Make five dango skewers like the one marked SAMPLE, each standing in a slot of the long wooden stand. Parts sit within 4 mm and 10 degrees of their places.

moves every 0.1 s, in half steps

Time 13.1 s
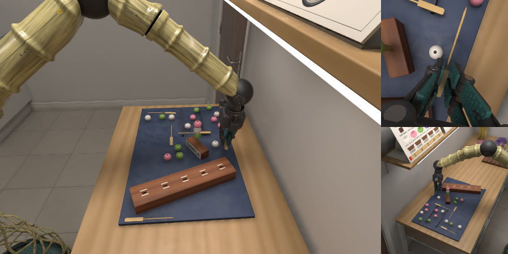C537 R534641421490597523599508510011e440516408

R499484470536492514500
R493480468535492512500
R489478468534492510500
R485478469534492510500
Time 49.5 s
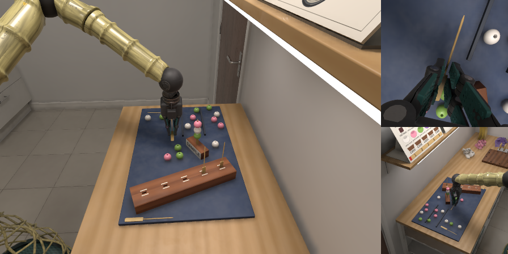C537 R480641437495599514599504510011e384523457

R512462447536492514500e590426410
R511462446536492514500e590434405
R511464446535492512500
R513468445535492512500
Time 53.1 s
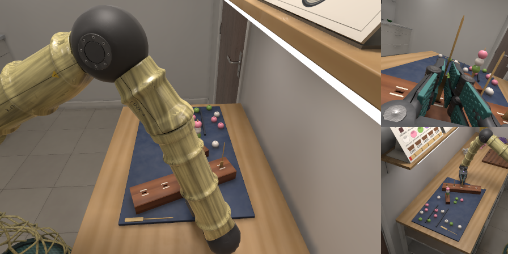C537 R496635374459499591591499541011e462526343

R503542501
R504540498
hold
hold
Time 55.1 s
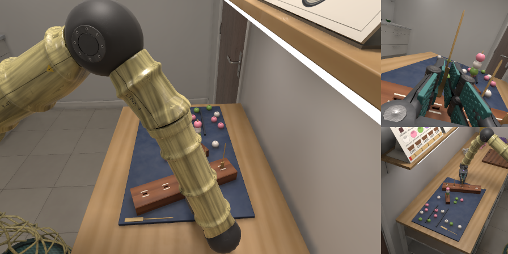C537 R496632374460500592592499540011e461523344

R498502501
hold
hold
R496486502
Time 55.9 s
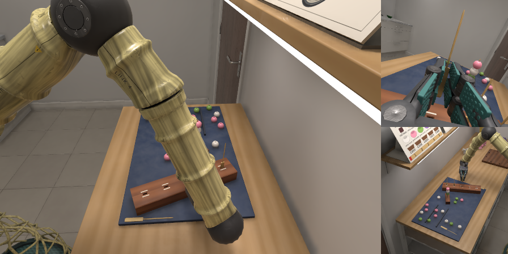C537 R496624374459504591591497541011e455514348

R495436498480494472500e472462538
R495440498479492470500e475468541
R497442499479492470500e479476535
R502444495479492470500e481482529
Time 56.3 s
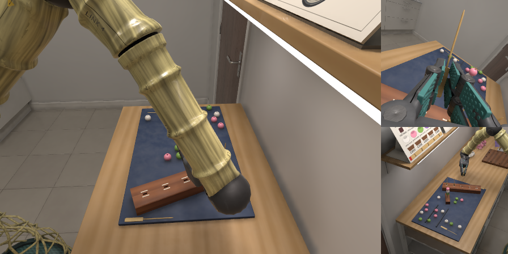C537 R496609373459529587587482547011e442499360

R505446491480490472500e484488530
R511450486480488472500
R516458479479486475500
R525482468482486476500
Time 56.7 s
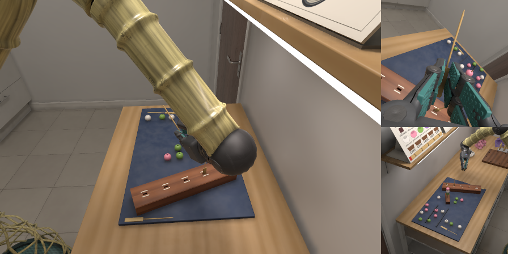C537 R496598371461548578578473556011e433491368

R533508462482488477500
R537538462481488478500
R533558466478484477500e517520530
R517556476478482477500e511518537
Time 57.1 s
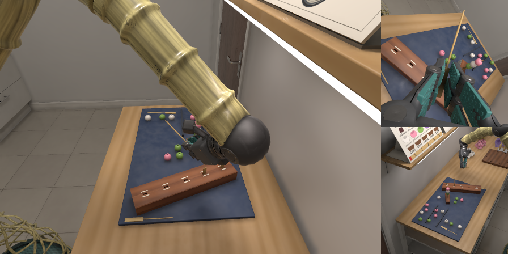C537 R503603363463567564565469569011e436494372

R505548482477482476500e505516542
R495546485477482476500
R492544488475480476500
R493546490473478477500
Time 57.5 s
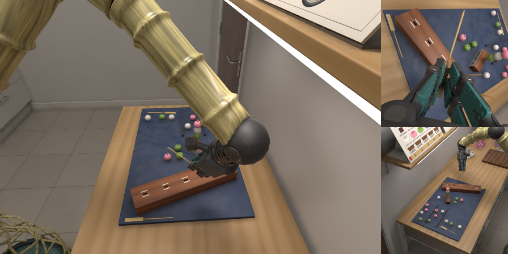C537 R506614358467580550552471581011e434495381

R496548491474478479500
R497552490475478481500e533546540
R502556490476478483500e535552541
R506560490474478484500e533552540
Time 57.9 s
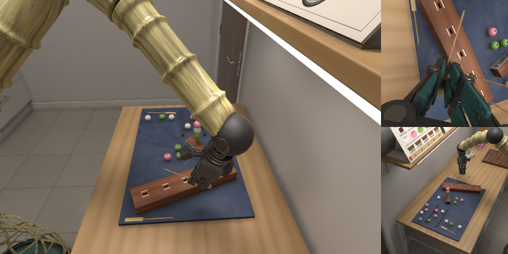C537 R505625356473592529533481592011e434499392

R509564491475478485500e531554541
R513572489474476488500
R514580489477478489500
R516588492484486494500
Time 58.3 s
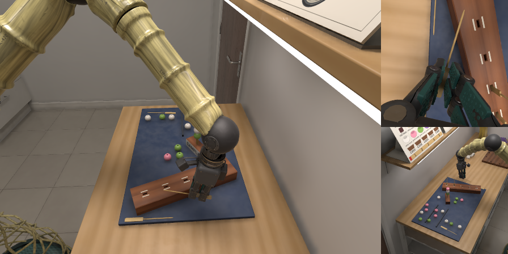C537 R506640354481598505513498599011e437509402

R507582497492494497500
R497556499e524532504
R494532501
R493512503
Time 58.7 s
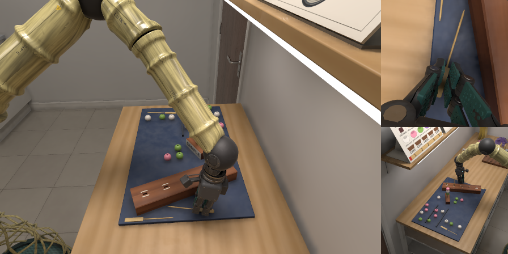C537 R508654354482598501511501599011e442515404

hold
hold
hold
R499500498500500500514
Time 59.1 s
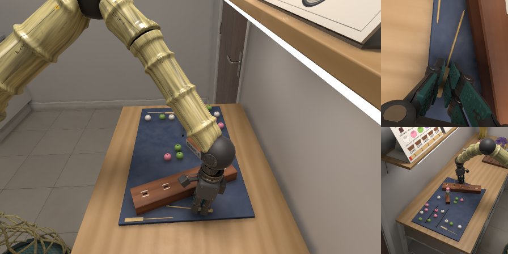C537 R507654354483598500511501599011e442515404

R501504497500500500513
hold
hold
R502498499
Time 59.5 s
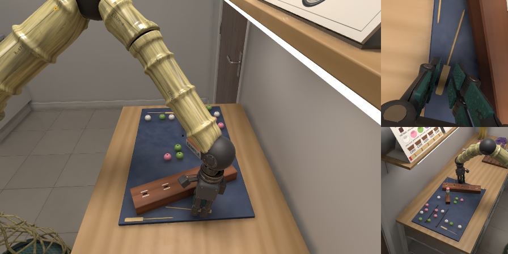C537 R507654354482598501511501599024e443516403

R500490500
R498480501499500498500
R494468501499500489500
R485462501499500480500
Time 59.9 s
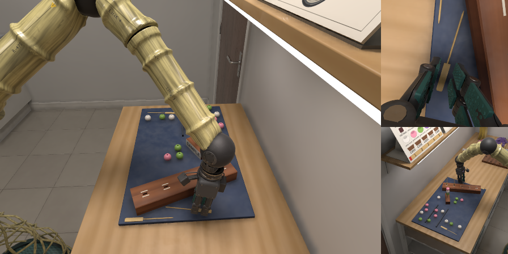C537 R507651354486599500511501599024e440513403

R478460500498500479500
R475466499499500480516
R480482501498500487500
R487496500
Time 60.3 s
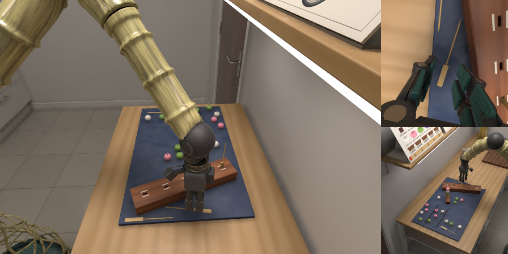C537 R503644354499600500511500599038e431503402

R496506500500500500500
R500506500
hold
hold
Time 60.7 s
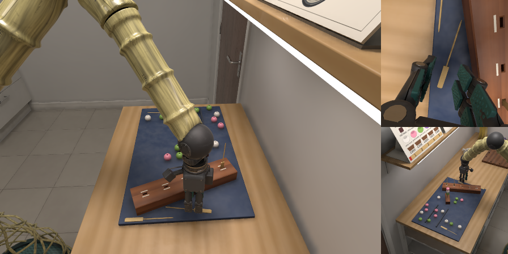C537 R502645354499600500511500599040e431502402

hold
hold
R499498498
R502500499
